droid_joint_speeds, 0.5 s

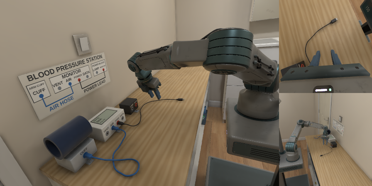R joints -71 64 -84 101 39 77 85, 508 96 888, -12 -41 -90, -96 27 1, 36. Torso joints 419. Base. Camera 221 728 1210, 48 -79 -39, -88 -46 -14

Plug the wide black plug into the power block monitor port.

[0.34, 0.09, -0.09, 0.03, 0.10, 0.37, 0.59, 0.67, -0.003, 0.000, 0.000, 0.000]
